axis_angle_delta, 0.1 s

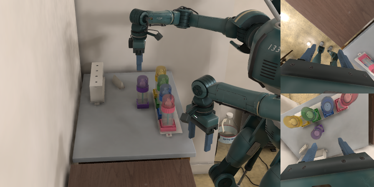R 503 -319 254, -1 0 -100, 33 94 0, 70. L 437 183 192, 0 0 -100, 26 -96 0, 72. Base. Camera 893 1082 962, -23 -83 -51, -96 27 0

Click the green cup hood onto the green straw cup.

right position: 0.4 0.1 -1.1; rotation: -0.27 -0.94 -0.20 0.3
left position: 0.0 0.0 0.0
base: 0.0 0.0 0.0
